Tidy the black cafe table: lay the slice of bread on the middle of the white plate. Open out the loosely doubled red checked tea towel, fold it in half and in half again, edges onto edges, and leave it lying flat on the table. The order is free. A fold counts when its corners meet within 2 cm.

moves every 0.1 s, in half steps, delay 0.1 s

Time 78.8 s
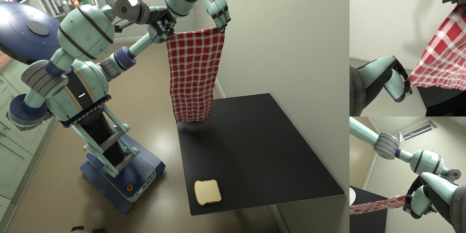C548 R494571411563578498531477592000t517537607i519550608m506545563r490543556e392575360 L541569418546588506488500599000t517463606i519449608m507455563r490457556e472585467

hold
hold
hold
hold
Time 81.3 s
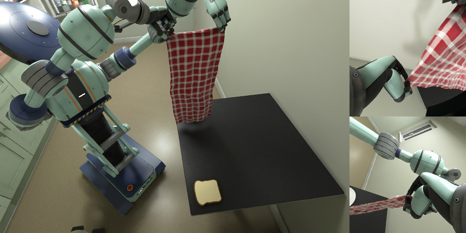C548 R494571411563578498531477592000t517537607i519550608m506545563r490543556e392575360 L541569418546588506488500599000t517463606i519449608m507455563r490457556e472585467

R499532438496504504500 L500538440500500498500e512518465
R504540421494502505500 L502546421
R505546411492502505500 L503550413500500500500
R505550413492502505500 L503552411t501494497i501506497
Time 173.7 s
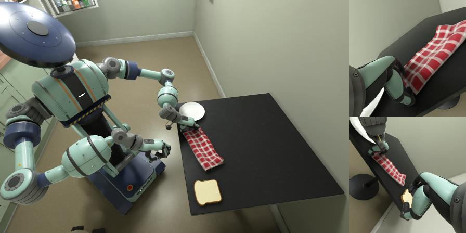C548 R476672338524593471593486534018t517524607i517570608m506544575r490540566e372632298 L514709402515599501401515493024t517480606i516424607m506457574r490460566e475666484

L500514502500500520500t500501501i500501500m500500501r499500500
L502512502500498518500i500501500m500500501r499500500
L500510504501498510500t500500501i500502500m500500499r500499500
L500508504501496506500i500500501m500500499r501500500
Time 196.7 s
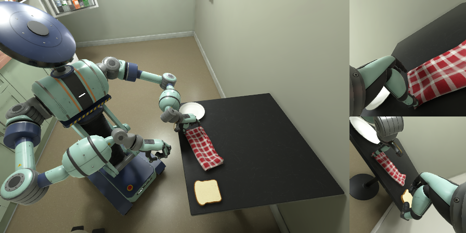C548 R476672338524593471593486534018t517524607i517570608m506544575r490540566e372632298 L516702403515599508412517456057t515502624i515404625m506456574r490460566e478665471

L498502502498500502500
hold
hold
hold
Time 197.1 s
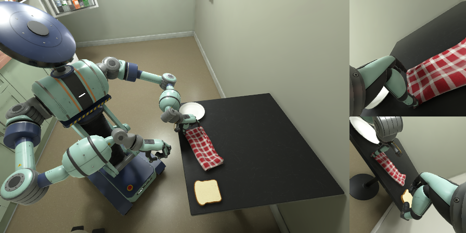C548 R476672338524593471593486534018t517524607i517570608m506544575r490540566e372632298 L516703402514599506411515456057t515502624i515404625m506456574r490460566e477666472

L500502502498500502500t500502500i500498500
L502504502498500504500
L502504504499500506500t500503500i500497500
L502502504497500508500t500503500
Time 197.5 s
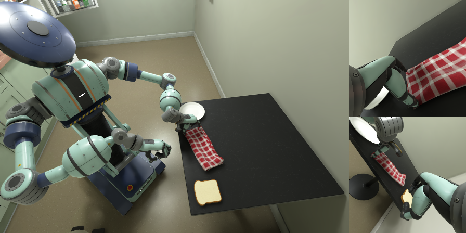C548 R476672338524593471593486534018t517524607i517570608m506544575r490540566e372632298 L517704403512599506411513456060t515504624i515402625m506456574r490460566e477666472

L502504504495500509500
L500506504495500509500t500502500
L500506504495500511500t501502500
L500506502497500508500
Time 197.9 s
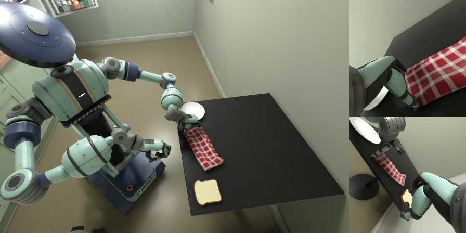C548 R476672338524593471593486534018t517524607i517570608m506544575r490540566e372632298 L517705403505600502411505456063t515506625i515401625m506456574r490460566e477666473

L500506502498500504500
L498506500
L496504502500500500500t500497501i500504501
Lt500492502i500508502m500500497r500500497
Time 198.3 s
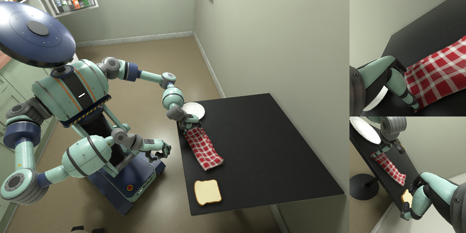C548 R476672338524593471593486534018t517524607i517570608m506544575r490540566e372632298 L517705403501600500410501455064t515508624i515401625m506456574r490460566e477666474

Lt500491502i500509502
Lm500500497r500500497
Lm500500497r500500497
Lm500500497
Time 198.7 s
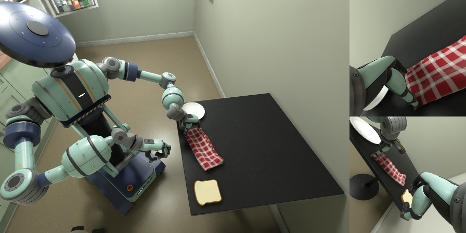C548 R476672338524593471593486534018t517524607i517570608m506544575r490540566e372632298 L517705403501600500410501456056t515503626i515407627m506456571r490460563e477666474

Lr500500498
L500508502t500498500i501500500m500501500r499500500
L502508502502502498500t500503499i500494499m500500503r500500503
L502508502t501506499i501490498m500500505r500500505
L502508502502502500500
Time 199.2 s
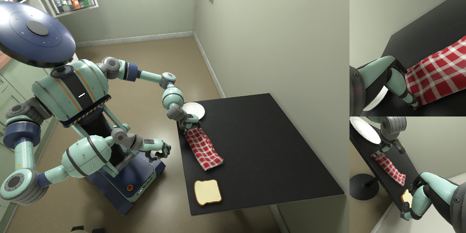C548 R476672338524593471593486534018t517524607i517570608m506544575r490540566e372632298 L517705403501600500410501456058t514504625i515406627m506457570r490460562e477666474

L502508502500504500500t501506498i500492497m500500503
L500506502t501504499i500494498m500500501
L500506502502502498500t501505498i500493497
L502504502502502498500t501504499i500493498
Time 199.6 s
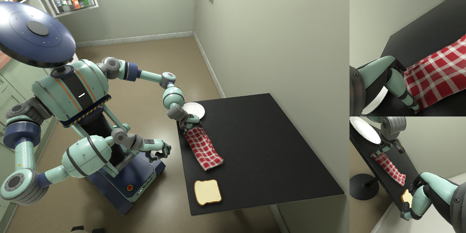C548 R476672338524593471593486534018t517524607i517570608m506544575r490540566e372632298 L518705403501600500409501458069t515511623i515397625m506456574r490460566e477666475

Lt501503499i500497499
Li501500500
Li500502501
Lt501499501i500502501
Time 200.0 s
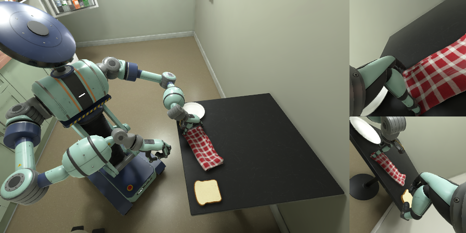C548 R476672338524593471593486534018t517524607i517570608m506544575r490540566e372632298 L519706403501600500409501459076t515515622i515393623m506456574r490460566e477666475

Lt501498501
Lt501497501
Lt500497501
L498494500t500496501
L498486500t500495502i500502501
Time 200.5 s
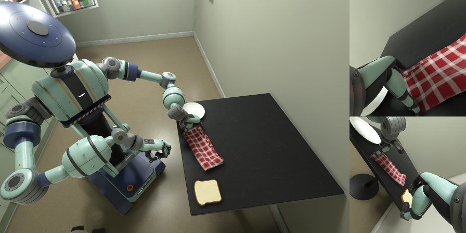C548 R476672338524593471593486534018t517524607i517570608m506544575r490540566e372632298 L519706403501600501409501459075t515515622i515394624m506456574r490460566e477666475

L498480502t500493502i500505501
L498476502500502498500t500492502i500508502
L494478501502506498500t500490501i500509501e507488489
L492482501502508496500t500489500i500510500
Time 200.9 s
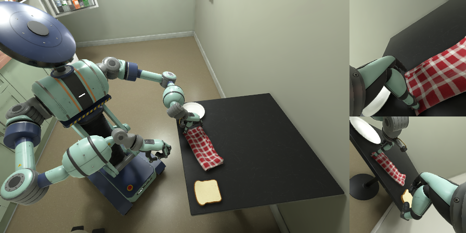C548 R476672338524593471593486534018t517524607i517570608m506544575r490540566e372632298 L519702403502600501409502460063t515506624i515401625m506456574r490460566e477665475

L492490503502510496500t500491497i500510495
L492496503502512496500t500491492i500510490
L492500501501512494500t500490486i500510486
L492500501501512494500t500490485i500509487
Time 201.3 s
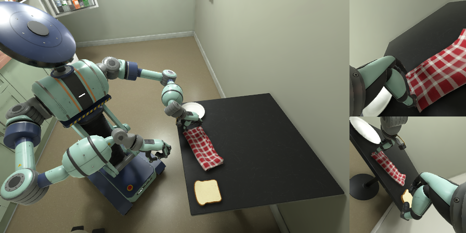C548 R476672338524593471593486534018t517524607i517570608m506544575r490540566e372632298 L518700403505600502406506467041t516492620i515416618m506456574r490460566e478663477

L490500503502510496500t501491489i501509492
L492498503502510496500t501491495i502509497
L492498501501512494500t501490498i501506499
L492500501501512494500t500496500i500505500
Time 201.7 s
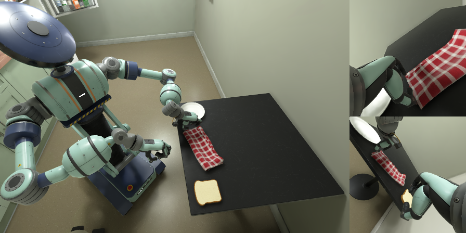C548 R476672338524593471593486534018t517524607i517570608m506544575r490540566e372632298 L517700403509600503404510475023t517480607i517428608m506456574r490460566e478662479

L490500503499510494500i500503500
L490500503500510496500t500501500
L492500503502512496500t500499500
L492498501501512494500t500500499i500501500
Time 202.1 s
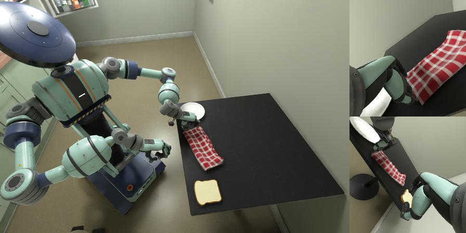C548 R476672338524593471593486534018t517524607i517570608m506544575r490540566e372632298 L515701403513599502402514483018t517477607i517432608m506456574r490460566e477662482

L492498503501510494500t500498499i500503499m500500499r500500499
L492500503500510496500t500499500i500501500m500500501r500500501
L494504503m500500501r500500501
L496510500500502498500t501499500i500499500
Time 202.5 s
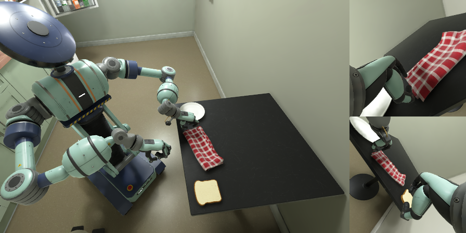C548 R476672338524593471593486534018t517524607i517570608m506544575r490540566e372632298 L514701404517599502402517491016t517476606i517433608m506457574r490460566e476662485

L498512500i500499500
L498514500t500499500
L498512502
L498510502m500500499
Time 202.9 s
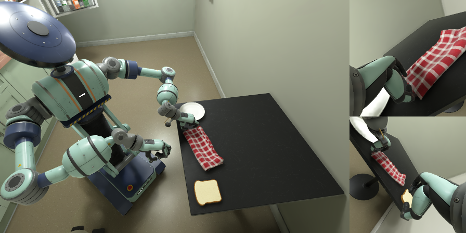C548 R476672338524593471593486534018t517524607i517570608m506544575r490540566e372632298 L514704403518598502402518491015t517474606i517432608m506456575r490460567e476663485

L498506502
L498506500
hold
hold
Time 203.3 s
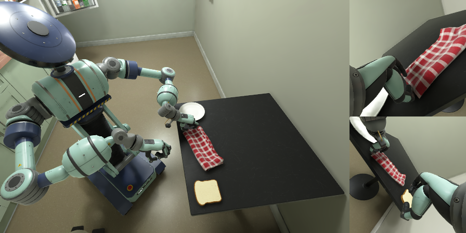C548 R476672338524593471593486534018t517524607i517570608m506544575r490540566e372632298 L514706403518598502402518491015t517474606i517432608m506456574r490459567e476664485

hold
L496504502498504504500t500499500i500501500
L496510500497508508500t500497499i500503499m500500499r500500498
L496514502497506514500t500499500i500501500m500500501r500500499
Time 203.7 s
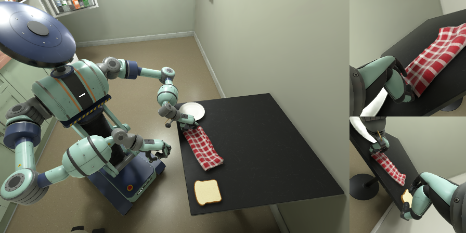C548 R476672338524593471593486534018t517524607i517570608m506544575r490540566e372632298 L514707403516599501401516493014t517474606i517432608m506456574r490460567e475664485

L498514502500504518500t500499500i500501500m500500501
L500510502499502514500t500497499i500503499m500500498r500500499
L500506500499500510500t500501500i500501500m500499500r500500501
L498504502t500498500i500503500m500500499r500500499
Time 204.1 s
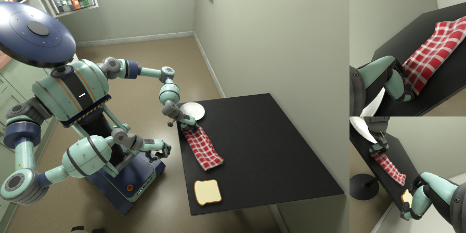C548 R476672338524593471593486534018t517524607i517570608m506544575r490540566e372632298 L514710403505600500400505496011t517471605i518435607m506457573r490459565e475663487

Lt500498500i500503500m500500497r500500497
hold
Lm500500497r500500497
Lm500500497r500499498
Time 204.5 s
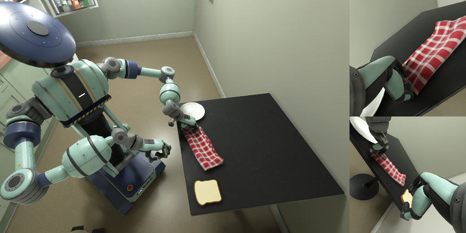C548 R476672338524593471593486534018t517524607i517570608m506544575r490540566e372632298 L514710403504600500400504495008t517470605i518437607m506456570r490459562e475663487

Lm500500499
L496504502t501500501i500500501r500500501
L496508500502498500500m500500502
L496510500502496500500m500500502r500501502
L498510502502494502500t500502501i500499501m500500503r500500502
L500510504500492502500i500498501m500500503r500500503
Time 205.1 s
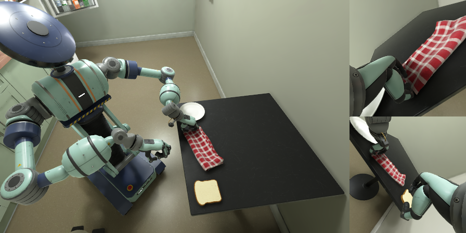C548 R476672338524593471593486534018t517524607i517570608m506544575r490540566e372632298 L514710403504600500400504494007t518469605i518437607m506456570r490459562e475664486

L502508504500490502500t500506501i499494501m500500504r500500503
L502508504502492502500t500502501i499497501
L502508504502492500500t499506501i498493501
L501508506500492500500t500504502i499494502
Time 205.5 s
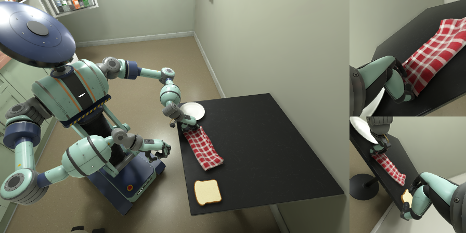C548 R476672338524593471593486534018t517524607i517570608m506544575r490540566e372632298 L514710403503600500401503488012t517472605i518435606m506457574r490459566e475664484

L503508506500494502500t499508502i498490502
L503508506502494502500t500506502
L503508506502494500500t499510501i498488502
L501508506500494500500
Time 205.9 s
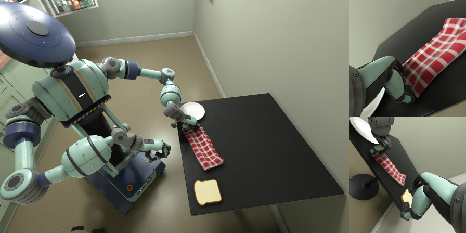C548 R476672338524593471593486534018t517524607i517570608m506544575r490540566e372632298 L515710404503600500401503483018t517476606i517430606m506457575r490459566e476664483

L500508504500496502500t499511501i498488502
L500510504502496502500t499509501i498490502
Lt499508500
Lt499505500i499496501
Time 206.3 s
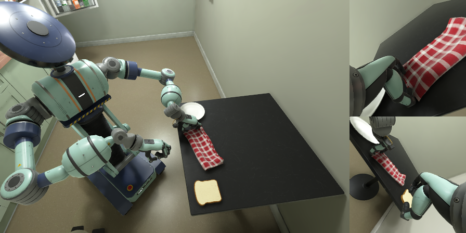C548 R476672338524593471593486534018t517524607i517570608m506544575r490540566e372632298 L516710404503600500402503480029t516482607i516421607m506457575r490459566e476665483

Lt500498500i500504500m500500498r500500499
Lt500496499i501507499m500500497r500500497
Lt500496499m500500497
Lt500496499i500505499m500500497r500500497
